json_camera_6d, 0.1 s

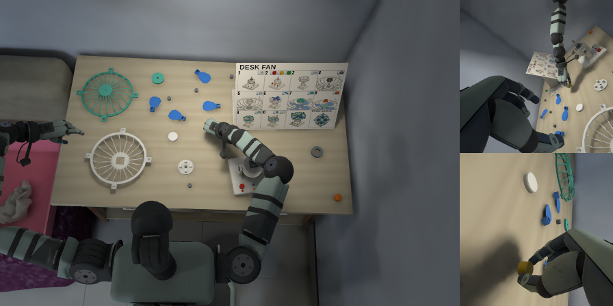R -63 -91 1692, 12 4 99, -89 -44 13, 7, tips 13 25 104, 13 54 105, 5 37 56, -9 34 51. L -504 -50 1354, 31 21 93, -88 42 21, 35, tips 13 -6 104, 13 -72 105, 6 -37 62, -9 -34 55. Base. Camera 1580, 5 -36 -93
{"right": {"position": [-0.063, -0.091, 1.692], "rotation": [-0.438, 0.899, 0.022, -0.891, -0.437, 0.126], "gripper": 0.007, "thumb": [0.013, 0.025, 0.104], "index": [0.013, 0.054, 0.105], "middle": [0.005, 0.037, 0.056], "ring": [-0.009, 0.034, 0.051]}, "left": {"position": [-0.504, -0.050, 1.354], "rotation": [0.350, 0.882, -0.316, -0.883, 0.423, 0.205], "gripper": 0.035, "thumb": [0.013, -0.006, 0.104], "index": [0.013, -0.072, 0.105], "middle": [0.006, -0.037, 0.062], "ring": [-0.009, -0.034, 0.055]}, "base": [0.000, 0.000, 0.000]}

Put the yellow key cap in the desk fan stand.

{"right": {"position": [-0.070, -0.043, 1.659], "rotation": [-0.384, 0.923, 0.013, -0.918, -0.383, 0.106], "gripper": 0.000, "thumb": [0.014, 0.031, 0.103], "index": [0.014, 0.048, 0.103], "middle": [0.005, 0.037, 0.055], "ring": [-0.009, 0.034, 0.050]}, "left": {"position": [-0.504, -0.049, 1.354], "rotation": [0.350, 0.882, -0.315, -0.883, 0.423, 0.205], "gripper": 0.035, "thumb": [0.013, -0.006, 0.104], "index": [0.013, -0.072, 0.105], "middle": [0.006, -0.037, 0.062], "ring": [-0.009, -0.034, 0.055]}, "base": [0.000, 0.000, 0.000]}
